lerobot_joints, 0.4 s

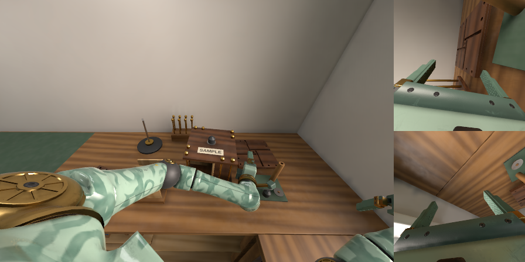R joints 55 -20 34 97 96 136 92, 578 -306 944, 34 -1 -94, 0 100 -1, 110. L joints 56 14 -84 79 125 96 -19, 626 94 852, 93 26 -26, -25 -7 -97, 107. Torso joints 310. Base. Head 36 37. Camera 148 51 1360, 65 47 -60, 58 -81 0
{"right_j1.pos": 54.9, "right_j2.pos": -20.1, "right_j3.pos": 34.2, "right_j4.pos": 96.7, "right_j5.pos": 96.3, "right_j6.pos": 136.4, "right_j7.pos": 92.1, "right_grip.pos": 100, "left_j1.pos": 56.3, "left_j2.pos": 13.7, "left_j3.pos": -84.3, "left_j4.pos": 78.8, "left_j5.pos": 124.8, "left_j6.pos": 96.2, "left_j7.pos": -19.1, "left_grip.pos": 97, "t1.pos": 310.1, "forward.pos": 0.0, "left.pos": 0.0, "turn_left.pos": 0.0, "pan.pos": 35.6, "tilt.pos": 36.8}

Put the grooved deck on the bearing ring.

{"right_j1.pos": 54.9, "right_j2.pos": -20.1, "right_j3.pos": 34.3, "right_j4.pos": 96.7, "right_j5.pos": 96.3, "right_j6.pos": 136.4, "right_j7.pos": 92.0, "right_grip.pos": 100, "left_j1.pos": 55.6, "left_j2.pos": 13.1, "left_j3.pos": -84.3, "left_j4.pos": 77.1, "left_j5.pos": 124.7, "left_j6.pos": 94.8, "left_j7.pos": -17.8, "left_grip.pos": 97, "t1.pos": 310.1, "forward.pos": 0.1, "left.pos": 0.0, "turn_left.pos": 0.0, "pan.pos": 35.6, "tilt.pos": 36.8}
